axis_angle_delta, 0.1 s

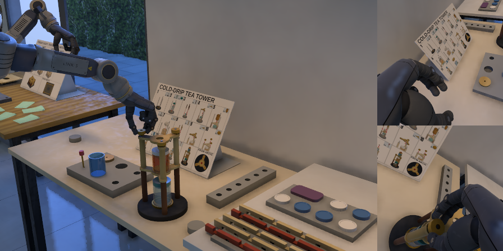R 431 -480 268, 0 1 -100, 100 -10 0, 20, tips 16 29 124, 24 63 125, 6 64 125, -10 42 56, -22 41 51. L 463 158 396, -24 -35 -91, -82 58 0, 32, tips 15 -24 124, 24 -70 125, 6 -70 125, -10 -40 66, -21 -39 60. Base. Camera -240 -1643 772, 56 76 -35, 80 -60 -2

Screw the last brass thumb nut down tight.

right position: 0.0 -0.2 0.0; rotation: -0.03 0.00 -1.00 16.5; gripper: 0.5; thumb: 0.0 1.3 -0.3; index: -0.2 -0.8 -0.3; middle: 0.0 -0.6 -0.2; ring: 0.0 0.0 0.0; little: 0.0 0.0 0.0
left position: 0.0 0.0 0.0; gripper: 3.2; index: 0.0 -0.1 0.0; middle: 0.0 0.1 0.0; ring: 0.0 0.0 -0.1; little: 0.0 0.0 0.0
base: 0.0 0.0 0.0
